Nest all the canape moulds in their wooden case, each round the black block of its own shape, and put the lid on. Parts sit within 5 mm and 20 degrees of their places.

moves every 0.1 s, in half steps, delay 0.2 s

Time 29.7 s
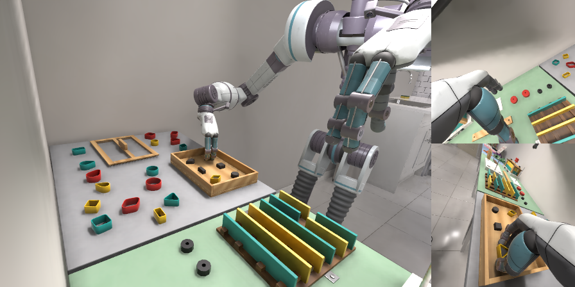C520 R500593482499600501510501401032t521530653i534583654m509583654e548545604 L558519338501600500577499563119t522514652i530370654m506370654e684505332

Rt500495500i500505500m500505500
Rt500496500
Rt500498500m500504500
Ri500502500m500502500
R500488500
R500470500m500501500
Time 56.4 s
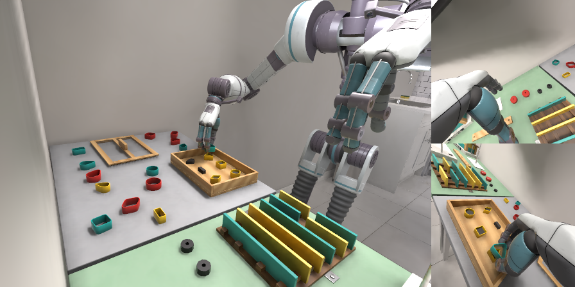C520 R498583482499600499458499409034t521530653i534585655m509583654e550538612 L558519338501600500577499563119t522514652i530370654m506370654e684505332

hold
R500510498500508500500t501505500
R499518496500516500500
R500516498500514500500
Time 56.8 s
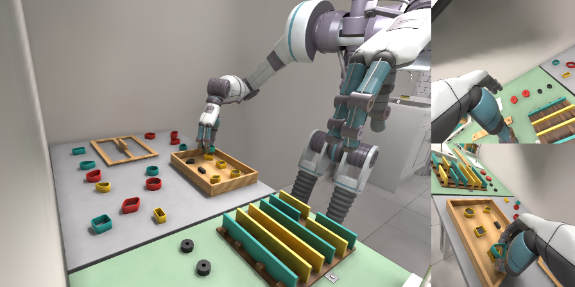C520 R498583482499600500458499409034t522530653i534585655m509583654e550538612 L558519338501600500577499563119t522514652i530370654m506370654e684505332

R500510500i499496499m500501500
R500510500t501504499
R500512500
R500516500t501503499i499497499
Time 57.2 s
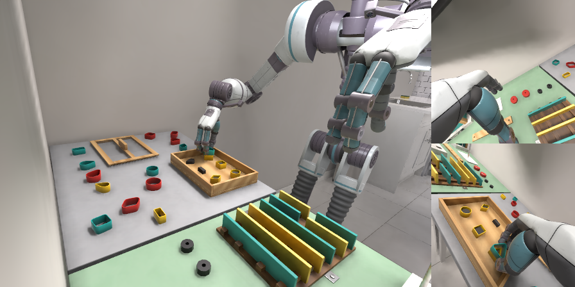C520 R498587482500600500451500413034t521530653i534585655m509583654e555542610 L558519338501600500577499563119t522514652i530370654m506370654e684505332

R500520500
R500520500t501504499i499496499
R500518500t501506499i499495499m500499500
R502514500i499494499
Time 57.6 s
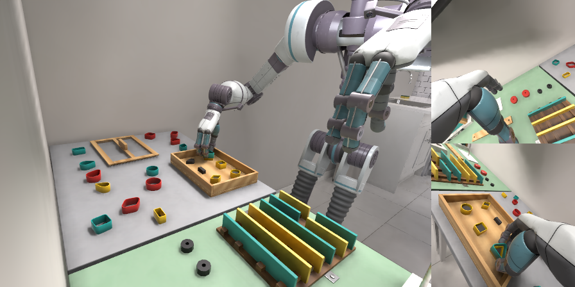C520 R498591482500600500451500413034t522530653i534586655m509584654e556543609 L558519338501600500577499563119t522514652i530370654m506370654e684505332

R500508500t501507499
hold
R500502500
Rt501506499
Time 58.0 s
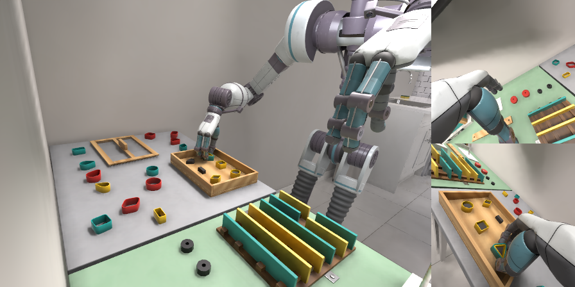C520 R498593482500600500451500413034t522530653i534585655m509583654e557544609 L558519338501600500577499563119t522514652i530370654m506370654e684505332

Rt501505499i499495499
Rt501506499
Rt501505499
Rt501504500i499496500
Rt500501500i500499500
Rt500499500i500501500m500501500
hold
Rt500499500i500501500m500502500
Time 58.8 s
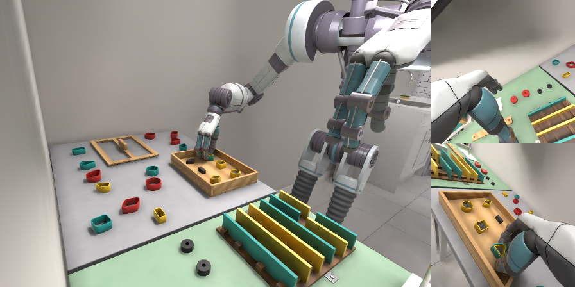C520 R498593482499600500451499413034t521530653i534586655m509583654e557544609 L558519338501600500577499563119t522514652i530370654m506370654e684505332

Rt500499500i500501500m500502500
Rt500497500i500503500m500504500
Rt500496500i500505500m500504500
Ri500503500m500505500
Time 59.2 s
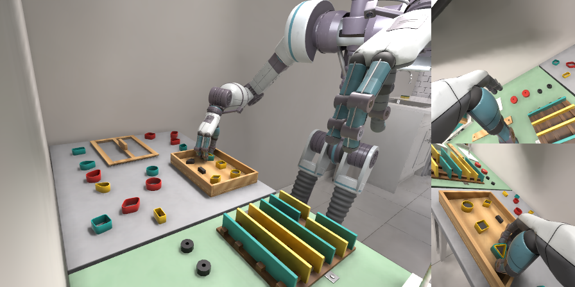C520 R498593482499600500451500413039t521528653i534588655m509586654e557544609 L558519338501600500577499563119t522514652i530370654m506370654e684505332

Rt500499500
R500496500
R500480500
R496460503500502500500
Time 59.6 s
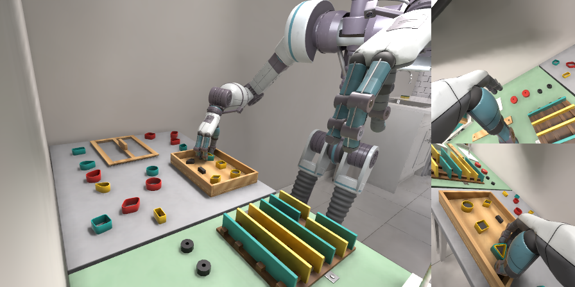C520 R498593482499600500451500413045t521525653i534591655m509591654e557544609 L558519338501600500577499563119t522514652i530370654m506370654e684505332

R484446517500512500500
R469442533500522500500e505492509
R450458554500530498500e520498509
R433480567500534500500
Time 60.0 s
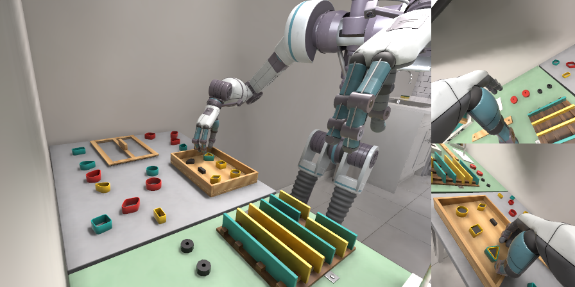C520 R494582486499600499444499417045t521525653i534591655m509591654e556542611 L558519338501600500577499563119t522514652i530370654m506370654e684505332

R424494574500536500500
R424504574502538500500
R430514569502536500500
R437526562502532502500
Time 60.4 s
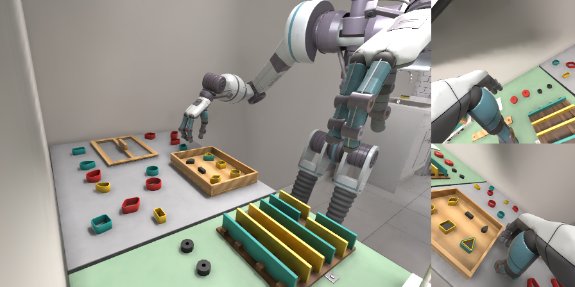C520 R479580500500600499424500435045t521525653i534591655m509591654e562543612 L558519338500600500577499563119t522514652i530370654m506370654e684506332

R460536541502524502500
R480538517502514502500
R494528503
R498510500500502502500
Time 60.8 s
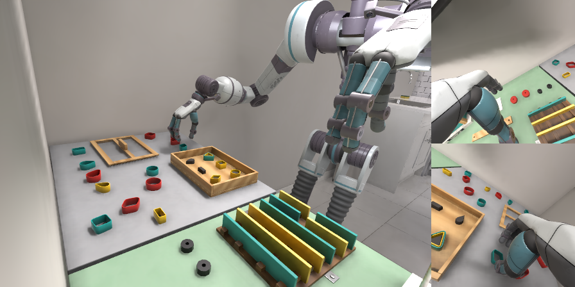C520 R470586509501600499414500449045t521525653i534591655m509591654e566547610 L558519338501600500577499563119t522514652i530370654m506370654e684506332

R500502500
hold
hold
hold
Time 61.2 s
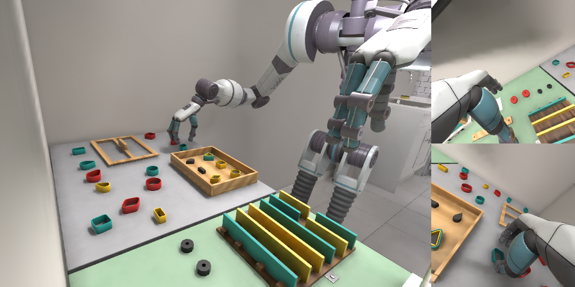C520 R470588509500600500413500450045t521525653i534591655m509591654e567548610 L558519338501600500577499563119t522514652i530370654m506370654e684506332

R502514500500498500500
R502530500t500502500i499497500m500499500
R502536500t500505500i499494500m500495500
R500530500t500505500i500494500
R500520500t500504500i500494500m500495500
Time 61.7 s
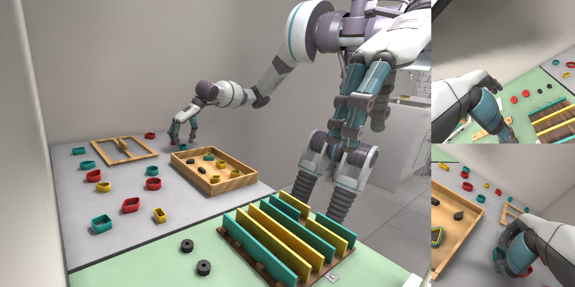C520 R470592510500600500414500449043t521526653i534590655m509590654e568549609 L558519338501600500577499563119t522514652i530370654m506370654e684506332

R500512500t500504500i500495500m500495500
hold
Rt500499500m501500500
Rt500503499i500497499m500500499
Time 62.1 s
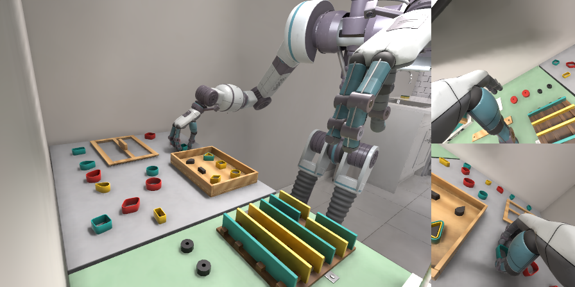C520 R470596509500600500414500449033t521531653i534583655m509585654e569549609 L558519338501600500577499563119t522514652i530370654m506370654e684506332

Rt501507499i500496499m500498499
Rt501510498i500495499m499496499
hold
R500496500t501509498i499494499m500495499
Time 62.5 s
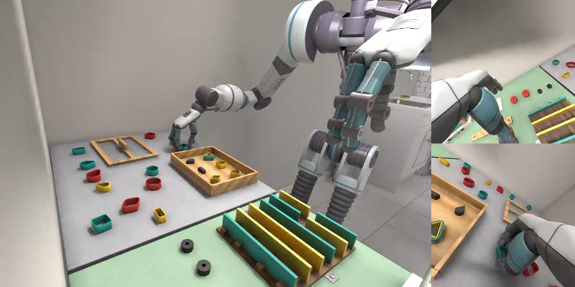C520 R470596509500600500414500449031t521531653i534581655m509584654e569549608 L558519338501600500577499563119t522514652i530370654m506370654e684506332

R500478500
R501456496502502500500
R509438480502512500500
R518434459500522500500
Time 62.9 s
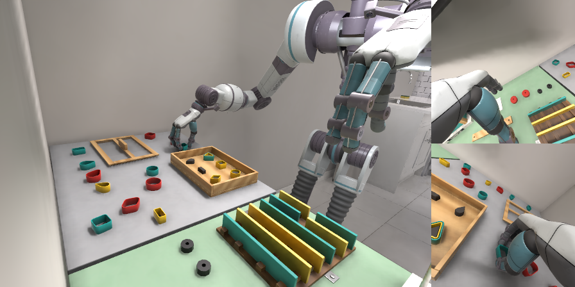C520 R470594509500600500414499449029t521532653i534581655m509583654e569549609 L558519338501600500577499563119t522514652i530370654m506370654e684506332

R530452433500530500500
R539472413500532500500
R542488405500532500500
R542496405500532500500
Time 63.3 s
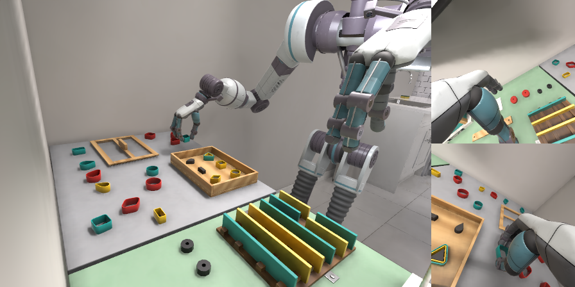C520 R475581499500600500406499465029t521532653i534581655m509583654e564559597 L558519338501600500577499563119t522514652i530370654m506370654e684506332

R542500407502532500500
R544500406502532500500
R544500404500532500500
R544500404500530500500e497544373
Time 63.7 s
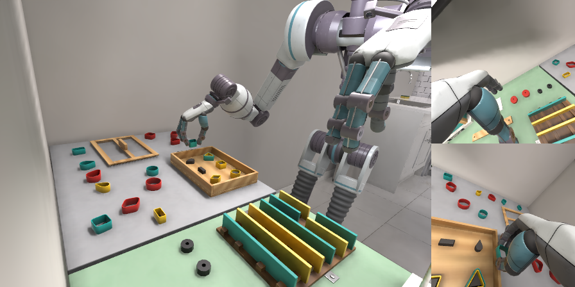C520 R483580481499600500401499485029t521532653i534581655m509583654e562570578 L558519338501600500577499563119t522514652i530370654m506370654e684506332

R542500405500530500500e497536375
R540500407500530498500e503528374
R538500417500528498500e507522386
R533500428500524500500e511516401
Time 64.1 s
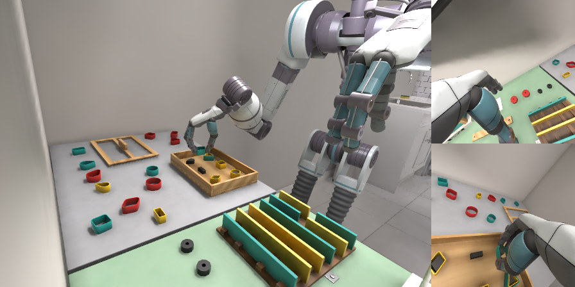C520 R494580458499600500401499512029t521532653i534581655m509583654e563582545 L558519338501600500577499563119t522514652i530370654m506370654e684506332

R530504435502522500500e546518392
R530502431500522500500e581516370
R533504428500524500500e589508369
R529514441502520500500e568502405
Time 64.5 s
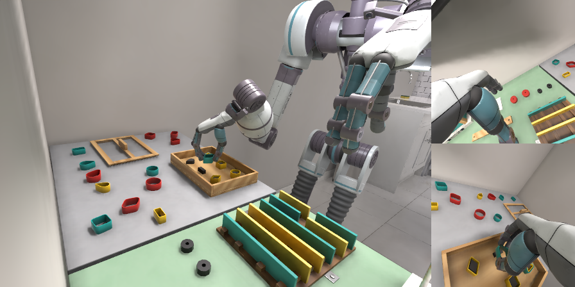C520 R501580443499600500405500530029t521532653i534581655m509583654e572585520 L558519339501600500577499563119t522514652i530370654m506370654e684505332

R520516457500514500500e540498441
R509516478500508500500e517498477
R501512496e504500499
R498506502e497500507
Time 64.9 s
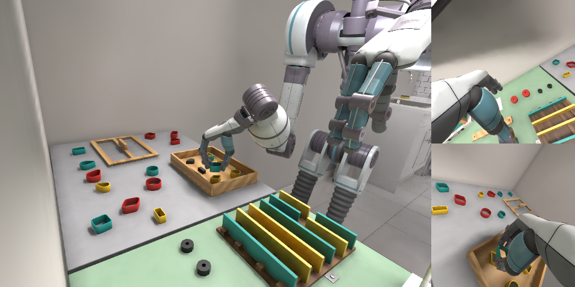C520 R507583431500600500409500542029t521532653i534581655m509583654e583585506 L559519338501600500577499563119t522514652i530370654m506370654e684506332

hold
hold
hold
hold
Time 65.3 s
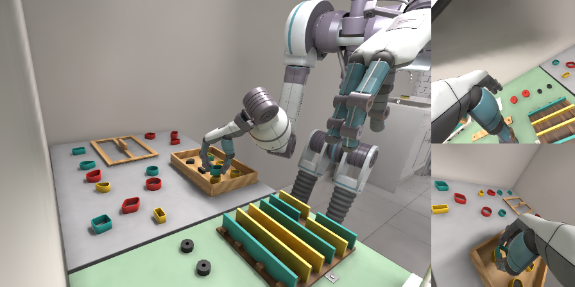C520 R507584431500600500410500543029t521532653i534581655m509583654e582585507 L558519338501600500577499563119t522514652i530370654m506370654e684506332

hold
R498510498e495500509
R497518496500502502500e490502514
R499518496e496502513
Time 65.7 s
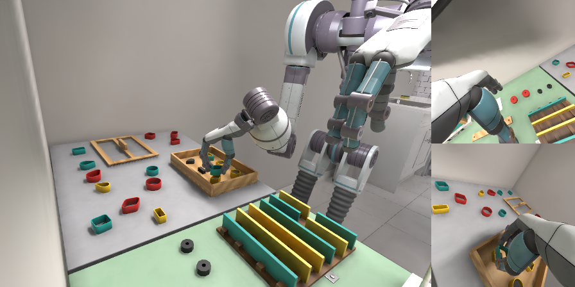C520 R507585431500600500410500543029t521532653i534581655m509583654e582585507 L558519338501600500577499563119t522514652i530370654m506370654e684505332

R500514498
R500512500
R502520502
R500522500
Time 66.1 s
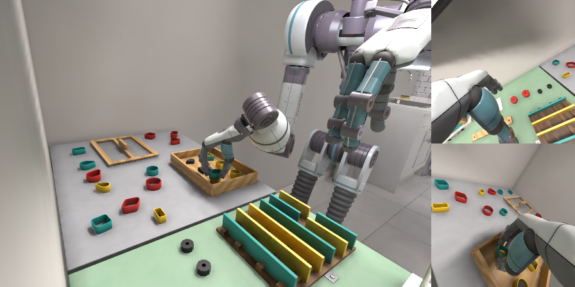C520 R506588431499600501410499544029t521532653i534581655m509583654e581585509 L558519338501600500577499563119t522514652i530370654m506370654e684505332

R498518498
R500512500
R500508500
R500504500
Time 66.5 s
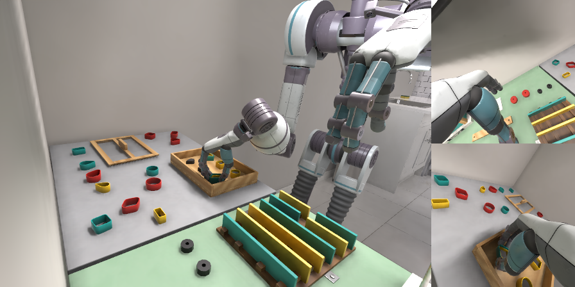C520 R507592431499600501410499544029t521532653i534581655m509583654e583586510 L558519338501600500577499563119t522514652i530370654m506370654e684505332

R500502500
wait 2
Rt501504499i500497499m500498499
Rt500501500i500499500m500499500
Rt500499500i500501500m500501500
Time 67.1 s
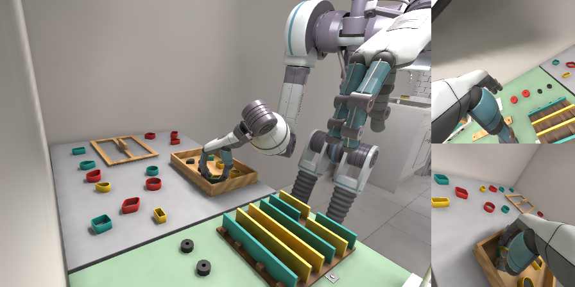C520 R506593431499600500410499544029t521532653i534581655m509583654e583586510 L558519338501600500577499563119t522514652i530370654m506370654e684505332

Rm500501500
Rt500499500i500502500m500501500
Rt500499500m500502500
Rt500495500i500505500m500505500
Ri500507500m500505500
Rt500497500
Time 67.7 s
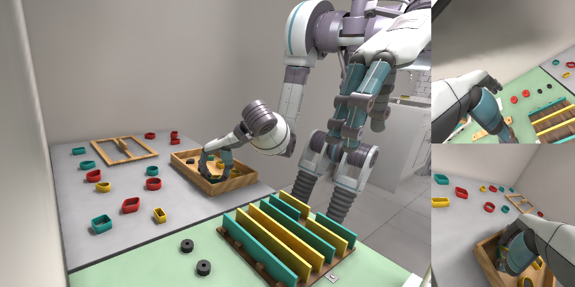C520 R507593431499600500410499544036t521529653i534584655m509586654e583586510 L558519338501600500577499563119t522514652i530370654m506370654e684505332

hold
Ri500501499
hold
R500490500
R500470500
